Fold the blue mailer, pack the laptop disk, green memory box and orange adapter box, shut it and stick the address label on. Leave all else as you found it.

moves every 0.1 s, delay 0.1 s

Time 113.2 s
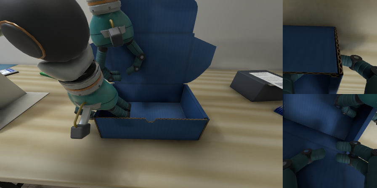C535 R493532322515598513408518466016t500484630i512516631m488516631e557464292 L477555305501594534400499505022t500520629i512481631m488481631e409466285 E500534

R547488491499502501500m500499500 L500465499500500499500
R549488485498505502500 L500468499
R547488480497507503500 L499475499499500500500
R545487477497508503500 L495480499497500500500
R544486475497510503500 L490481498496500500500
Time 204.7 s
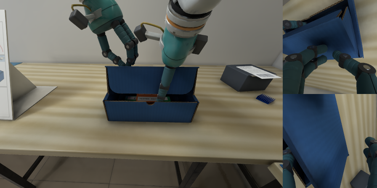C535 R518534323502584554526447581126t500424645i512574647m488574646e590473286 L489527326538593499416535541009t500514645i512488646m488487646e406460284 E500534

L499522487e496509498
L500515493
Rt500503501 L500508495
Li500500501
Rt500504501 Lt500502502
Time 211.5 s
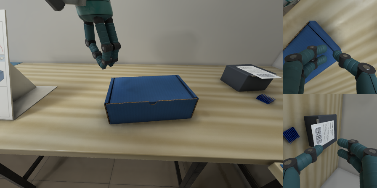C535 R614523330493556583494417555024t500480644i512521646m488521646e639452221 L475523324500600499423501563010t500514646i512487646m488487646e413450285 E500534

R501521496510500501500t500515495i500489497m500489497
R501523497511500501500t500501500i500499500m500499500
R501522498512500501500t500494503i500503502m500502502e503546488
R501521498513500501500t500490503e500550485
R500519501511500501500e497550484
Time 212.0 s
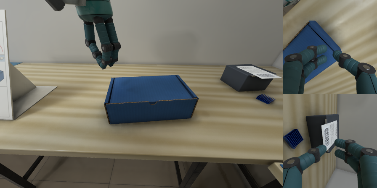C535 R614534329491537592496407537018t500483645i512518646m488517646e641470217 L475523324500600499423501563010t500514646i512487646m488487646e413450285 E500534

R500516507509501501500t500498500m500501500e493549490
R500513513507501500500e491542498
R499509516505500500500e492529505
R498505517e493519509
R498503515501500500500e495511511
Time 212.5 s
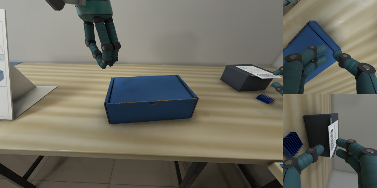C535 R614541335492524597498403524022t500480645i512519647m488519647e638493213 L475523324500600499423501563010t500514646i512487646m488487646e413450285 E500534

R498501511
hold
hold
hold
hold
Rt500504500i500494500m500495500
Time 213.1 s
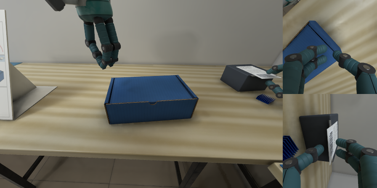C535 R614542339492524597498403524022t500480645i512519647m488519647e637496217 L475523324500600499423501563010t500514646i512487646m488487646e413450285 E500534

hold
Rt500504500i500494499m500495500
Rt500504500i500494499m500495500
Rt500504500i500495500m500495500
Rt500504500i500495500m500495500
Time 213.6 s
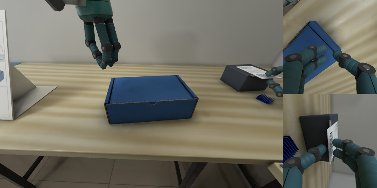C535 R614542339492524597498403524009t500486645i512511646m488512647e637496217 L475523324500600499423501563010t500514646i512487646m488487646e413450285 E500534

Rt500504500i500495500m500495500
Rt500504500i500495500m500495500
Rt500504500i500496500m500495500
Rt500504500
Rt500504498i500496498m500496498
Rt500517491i500486493m500486493
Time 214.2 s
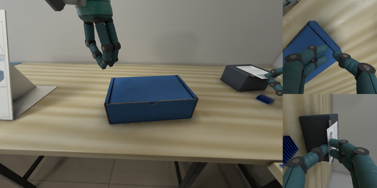C535 R614542339492524597498403524000t500490646i512506647m488506647e637496217 L475523324500600499423501563010t500514646i512487646m488487646e413450285 E500534

Rt500528482i500477487m500477487
Rt500530478i500474484m500474484
Rt500530479
Ri500474485
Rt500529480
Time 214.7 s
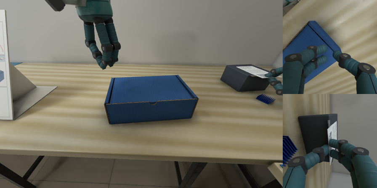C535 R614541339492523597498403523000t500493644i512505646m488505646e637496217 L475523324500600499423501563010t500514646i512487646m488487646e413450285 E500534

hold
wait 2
R501500497498500500500
R501495492496500500500
R501491487494500499500
R502488484493500499500
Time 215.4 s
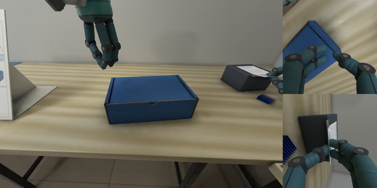C535 R614540337492527596498404527000t500494643i512505646m488505646e638493217 L475524324500600498423501563010t500514646i512487646m488487646e413450285 E500534

R501485487493500500500t500527482i500473484m500474484
R500482490492499500500
R501479491490499499500
R501477492489500499500
R501476492490500499500
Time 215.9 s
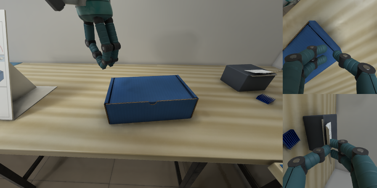C535 R614529330492544590496410543000t500494643i512505646m488505646e641463219 L475523324500600499423501563010t500514646i512487646m488487646e413450285 E500534

R501478492491500499500
R501484495493500500500
R500492498496500500500
hold
hold
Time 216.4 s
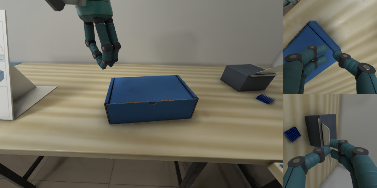C535 R615523328493553585495415553000t500494643i512505646m488505646e639451219 L475523324500600499423501563010t500514646i512487646m488487646e413450285 E500534

R497488498 L501499500
R492477496 L501499501
R482475495
R472480495
R460487496
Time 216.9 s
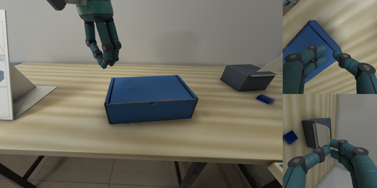C535 R609514326493553585495415553000t500494643i512505646m488505646e638445218 L475523324500600499423501563010t500514646i512487646m488487646e413450285 E500534

R451494497 L501500500
R446498497499499500500
R446498498
R446498498499500500500
R445498497499500500500t500526483i500473483
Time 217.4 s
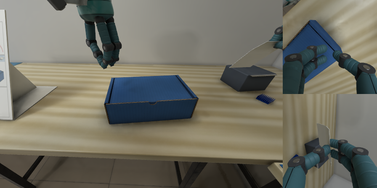C535 R581511324492554584495416554000t500494643i512505646m488505646e639456225 L475523324500600499423501563010t500514646i512487646m488487646e413450285 E500534

R446498497499500500500e486543545
R446499497499500500500
R445498497499500500500
R446498497499500500500
R447498497499500500500e456527551
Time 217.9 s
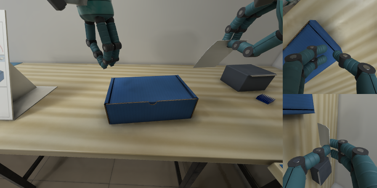C535 R551511322492556582495417556000t500494643i512505646m488505646e629481250 L475523324500600499423501563010t500514646i512487646m488487646e413450285 E500534

R445499497e450522549
R446499497499500500500e446518544
R448498497e445513537
R452501498499500500500e449510529
R461503500
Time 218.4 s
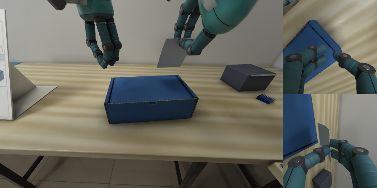C535 R522510320492558581495418557000t500494643i512505646m488505646e602492275 L475523324500600499423501563010t500514646i512487646m488487646e413450285 E500534

R475510505500499500500
R488515509501499500500
R496510506
R499503502 L500500500
hold
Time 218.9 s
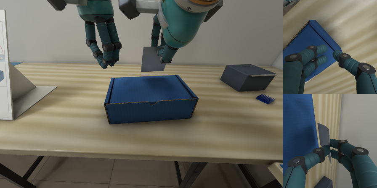C535 R512514322492557582494418557000t500494643i512505646m488505646e589497280 L475523324500600499423501563010t500514646i512487646m488487646e413450285 E500534

hold
R499509502501500500500t500526484i500472482m500473483
R498516503
R499515501501500500500
R500510499502500500500
R500510494502500500500
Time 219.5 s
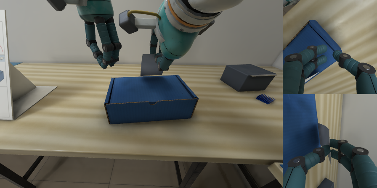C535 R511519323492556582494417556000t500494643i512504646m488505646e590499279 L475523324500600499423501563010t500514646i512487646m488487646e413450285 E500534

R500512488503500501500e502507496
R501515484504500501500
R502518483506500500500
R502519485507500501500
R501518488507500501500
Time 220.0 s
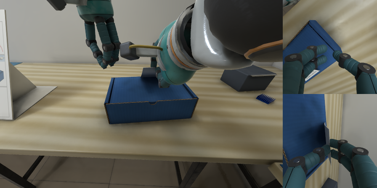C535 R512527317491550586495413549000t500494643i512504646m488505646e591505275 L475523324500600499423501563010t500514646i512487646m488487646e413450285 E500534

R501517491506500500500
R500515494505500500500 L501500501500501500500
R500510496503500501500 L510503505500507500500
L519505509501513500500
R501501501500500500500 L524506511501517500500
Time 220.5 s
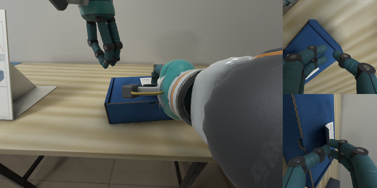C535 R512535312491540591496409540000t500494643i512504646m488505646e591512270 L478524325500600499428501569010t500514646i512487646m488487646e417452287 E500534

L526507512501518500500e528506508
L528508512501518500500e531507508
L531508512501516500500e533509507
Re499497503 L535511509500512500500e536511506
R500499500 L538511506501507500500
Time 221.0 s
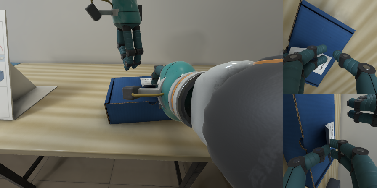C535 R512535313491541591496409540000t500494643i512504646m488505646e591512270 L492528331500600500451500587010t500514646i512487646m488487646e431455291 E500534

L533510503
L525509501
L516509501
Rt500525485i500472481 L510511501
L504513501
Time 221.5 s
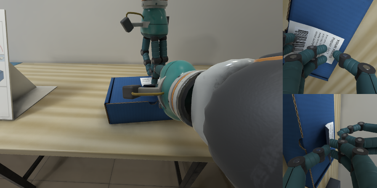C535 R512535313491540591496409540000t500494643i512504646m488505646e591511271 L508533333500600500456500590010t500514646i512487646m488487646e447461292 E500534

L501515500
L500515500
L500514500
L500511499
hold
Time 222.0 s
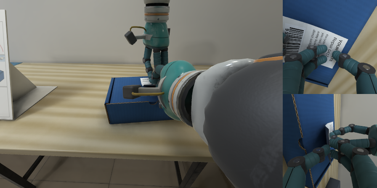C535 R512535313491540591496408540000t500494644i512504646m488504646e592511271 L509539334500600501456499590008t500513645i512487646m488487646e449465292 E500534

Lt500502501i500500501m500500501
Lt500503502
Rt500520489i500478487m500479488 Lt500500501i500501500m500501500
Rt500507497i500492496m500493497 Lt500496499i500503499m500503499
Rt500499500i500501500m500501500 Lt500495498i500504498m500504498
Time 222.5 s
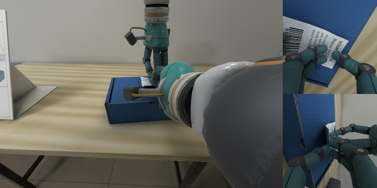C535 R512535313491541591496409540000t500494644i512504646m488505646e592511271 L509539334500600501456499590008t500513644i512487646m488487646e449465292 E500534

Rt500498500i500502500m500502500 Lt500496499
Rt500497500i500503500m500503500
Rt500496500i500504500m500504500 L500508499t500497500i500502500m500502500
Rt500489501i500510500m500510500 Li500502500m500502500
Rt500487501i500509500m500509500
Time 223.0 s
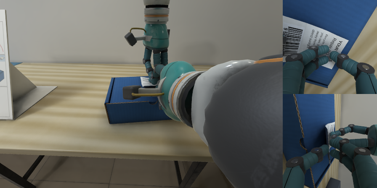C535 R512535313491541591496409540001t500490644i512508646m488508646e591511271 L509540334500600501456499590000t500508642i512491644m488491644e449465292 E500534

Rt500487501i500507500m500507500 Lt500500501
Rt500491501 L500508499499500500500t500503501i500499501m500499501
Lt500504502i500498502m500498502
Lt500505502i500497502m500497502
Lt500505503
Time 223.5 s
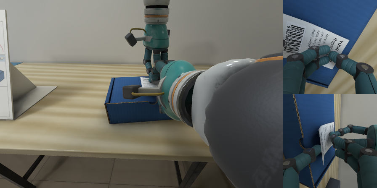C535 R512534313491540591496409540024t500476645i512517646m488517646e591511271 L509540334500600501456499590000t500507642i512493644m488493644e449465292 E500534

Rt500499500 Li500496502m500496502
Rt500500501 Lt500506503
Rt500501501
Rt500501501 Li500495502m500495502
R500500501t500501500
R500500498t500501500
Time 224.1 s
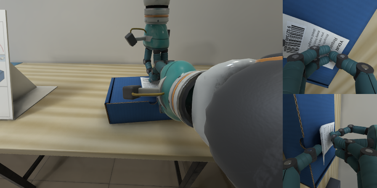C535 R512535312491541591496409540023t500477646i512517646m488517646e591511271 L509540334500600501456499590000t500507642i512493644m488493644e449465292 E500534

R501500494t500501500
R501500491t500503500
R501500489t500504499
R501499487 Lt500507503
R500498487t500505498 Lt500506503
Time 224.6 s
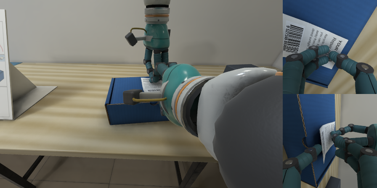C535 R513535310491540591496408540024t500477647i512517646m488517646e591512270 L509540333500600500456500590000t500507642i512490644m488490644e449465292 E500534

R500498486t500505497 Lt500504502i500500501m500500501
R500499486 Lt500501501i500503500m500503500
R500500494t500502499 Lt500500501
Rt500500501
Lt500501501
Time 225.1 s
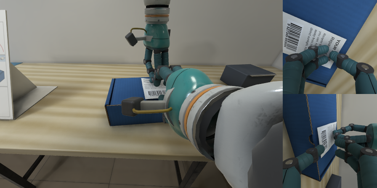C535 R513534305491540591496408540019t500482645i512517646m488517646e591514269 L509539334501600500456500590000t500507643i512490645m488490645e449465292 E500534

Lt500503502i500500501m500500501
Lt500504502m500499501
Li500499501m500498501
R500501502 Lt500505502
R500501503 Li500498501
Lm500497502
Lt500506503i500498502
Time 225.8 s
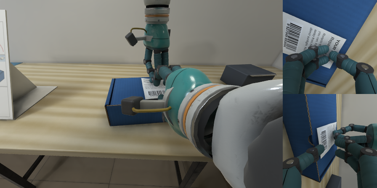C535 R513534305491540591496409540019t500481646i512517646m488517646e591514269 L509539334501600500456500590000t500507643i512490645m488491645e449465292 E500534

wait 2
R513499500501500500500t500492500i500509500m500509500e513493498
R526497500t500484500i500517500m500517500e527487493
R536496501501500500500t500477500i500524500m500524500e538483487
R539496501502500500500t500477500i500524500m500524500e541481483
R530497501e531484487
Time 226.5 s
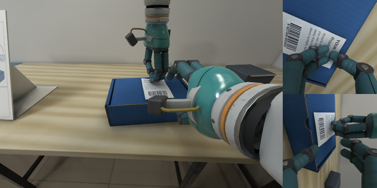C535 R523533305491539592496408539048t500467646i512532647m488532647e601510266 L509540334500600500456500590000t500508643i512490645m488491645e449465292 E500534

R517498502e517489493
R511499504500501500500e510492495
R509499504m500501500e509493495
R510499504e510493494
R511499504e511494493
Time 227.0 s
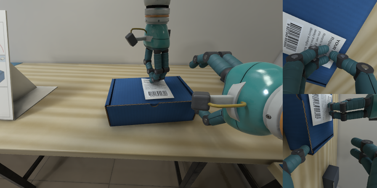C535 R533532306491537592496407537080t500451646i512548647m488548647e612503261 L509540334500600500456500590000t500508643i512490645m488491645e449465291 E500534

R509499503e511498490
R504500502500499501500e510521472
R507499503e509543449
R522497508501501500500e512541436 L499506501
R537493514e521511446 L501500501
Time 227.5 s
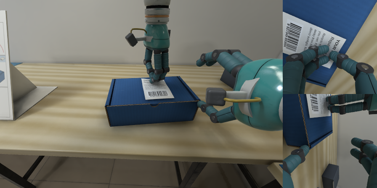C535 R539531307490538592497408538080t500451646i512548647m488548647e619515241 L509539334501600500456500590000t500508643i512490645m488491645e449465292 E500534

R545491518e530478466 L502495501500501500500
R547490520e533457478 L502490500500501500500
R548491520e530450482 L501488497t500502500i500498500m500498500
R548492519 L502491488
R543495517 L501499479t500501500e491493501
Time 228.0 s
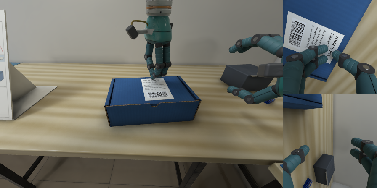C535 R564526317491537592497407537080t500451646i512548647m488548647e636494226 L510535332500600501457500590008t500513645i512488646m488488646e448462291 E500534

R534493514500500499500 L501501478e491492500
R523496509 L501507480e494498500
R511499504 L501512488
R503501501 L501513497
L500512500
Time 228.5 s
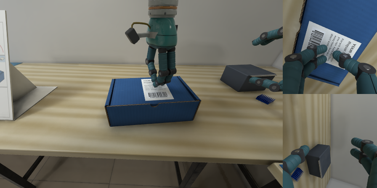C535 R577523323491537593496407537080t500451646i512548647m488548647e639484223 L511537323500600501457499590010t500514645i512487646m488487646e445461291 E500534

L500509500
L500507500
L500505499
L500500499
L500495499t500502501
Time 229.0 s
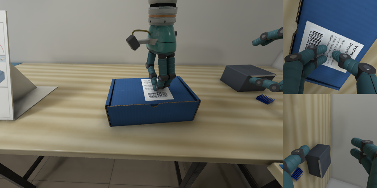C535 R577523323491537593496407537080t500451646i512548647m488548647e639484223 L511540324500600501457499590009t500513644i512487646m488487646e446463292 E500534

L500490500t500502501
L500488497t500500501
L501492488
L502496480t500499500
L502502478
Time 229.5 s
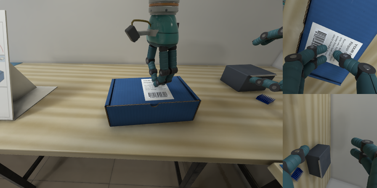C535 R577523323491537593496407537080t500451646i512548647m488548647e639484223 L511535320500600501457500590010t500514646i512487646m488487646e443459291 E500534

L502507480e498498500
L501511488
L500511497
L500512500
L500509500
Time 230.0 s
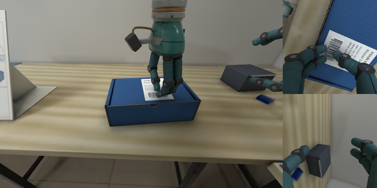C535 R577523323491537593496407537080t500451646i512548647m488548647e639484223 L512539313500600501457500590010t500514646i512487646m488487646e443460291 E500534

L500506500
L500506499
Lt500502501
hold
Lt500503501
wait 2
Lt500503502
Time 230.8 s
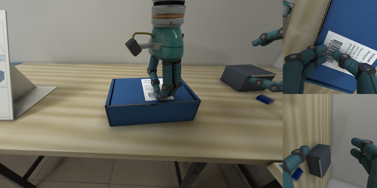C535 R577523323491537593496407537080t500451646i512548647m488548647e639484223 L512540314500600501457499590009t500513644i512487646m488487646e443461292 E500534

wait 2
L500494499t500511502i500493500m500493500
R500500500 L500484499t500522502i500485501m500485501
L499480501t500526500i500477501m500477501
L497484499499499500500i500479500m500479500
L492488498499497500500
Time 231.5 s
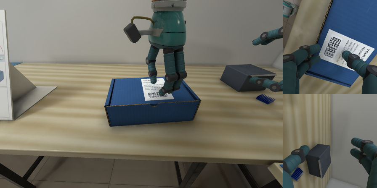C535 R577523322491537593496407537080t500451646i512548647m488548647e639484223 L511534313500600501457500590049t500536646i512470647m488470647e442458291 E500534

L485490498500495500500t500503499
L473490496500492500500e474487497
L463488494500488500500e464484495
L456485492500485500500i500499500m500499500e457484492
L451484491499484500500e454486488
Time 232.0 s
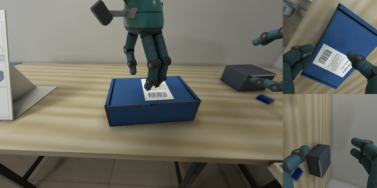C535 R577523322491537592496407537080t500451646i512548647m488548647e639483223 L495526310500600501440500580065t500542645i512460647m488460647e425450289 E500534

L450482492499484500500e454485483
L450483491499484501500
L451484491499484501500
L451484492499484500500
L452484492499484500500
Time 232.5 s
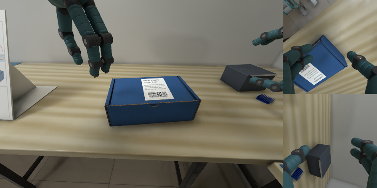C535 R577523322491537593496407537080t500451646i512548647m488548647e639484223 L470517306500600501420500560065t500542645i512460647m488460647e404444280 E500534

L456486492499486501500e466488471
L465488494500489501500
R501500500 L475491496500492500500
L487496498499495500500
hold
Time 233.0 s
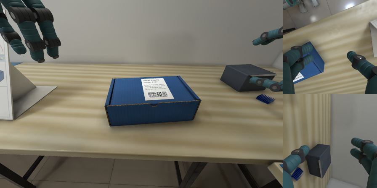C535 R577523323491537593496407537080t500451646i512548647m488548647e639484223 L451511302501600501409500542065t500542645i512460647m488460647e387439265 E500534

L500500501500500501500
hold
hold
hold
hold
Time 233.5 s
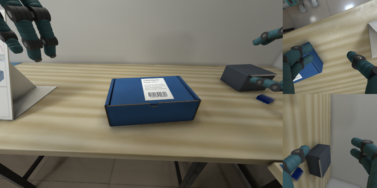C535 R577523322491537593496407537080t500451646i512548647m488548647e639483223 L450510303500600500409500541065t500542645i512460647m488460647e387439265 E500534

hold
hold
hold
hold
hold
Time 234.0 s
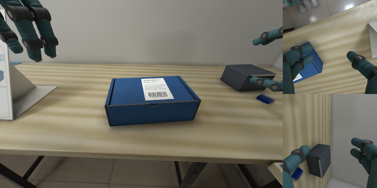C535 R577523323491537593496407537080t500451646i512548647m488548647e639483223 L450510303500600500409500541065t500542645i512460647m488460647e387439265 E500534

done
